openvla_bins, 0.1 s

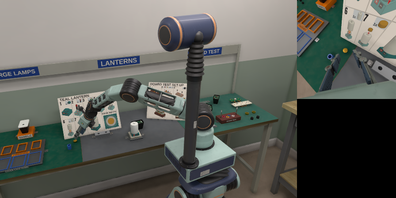R -451 228 1506, -49 66 57, 40 -41 82, 51. Base. Camera 907, -2 -91 -42

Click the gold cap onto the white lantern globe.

127 129 128 128 128 128 94 128 128 128
